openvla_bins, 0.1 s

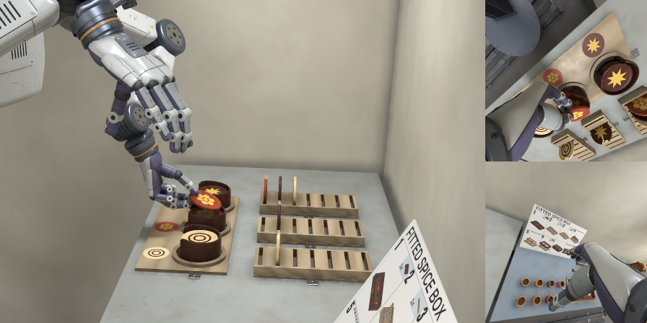R -130 -38 981, -2 94 33, 90 17 -40, 96, tips 15 -12 123, 21 106 124, 4 106 125, -13 107 122, -28 104 102. L -116 77 1633, 91 40 9, 41 -85 -32, 2, tips 15 -38 124, 25 -54 126, 7 -55 125, -10 -43 56, -22 -41 51. Base. Camera 1511, 2 -94 -33

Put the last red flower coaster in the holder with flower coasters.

128 128 128 128 128 128 255 128 128 128 128 128 128 128 128 128 128 128 128 128 128 128 128 131 129 126 126 128 0 128 128 128 128 128 128 128 128 128 128 128 128 128 128 128 128 128 128
